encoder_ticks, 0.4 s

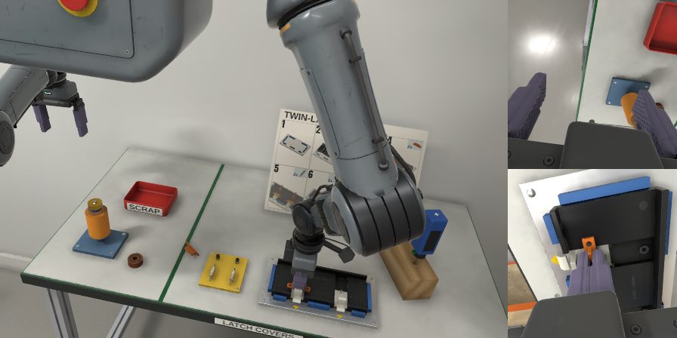R joints -27 29 -10 87 -32 -48 -42, 191 -345 845, 0 0 -100, 100 0 0, 3. L joints -10 -5 14 110 4 -100 -18, 360 308 1049, 0 -6 -100, -1 -100 6, 94. Torso joints 725. Base. Camera -504 -308 1614, 82 11 -56, 19 -98 8
1745,2379,1938,3033,1684,1496,1570,3,1935,1990,2205,3301,2091,910,1838,94,725,0,0,2048

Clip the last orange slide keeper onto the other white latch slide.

1738,2377,1949,3045,1675,1489,1572,18,1935,1990,2205,3301,2091,911,1838,94,726,0,0,2048
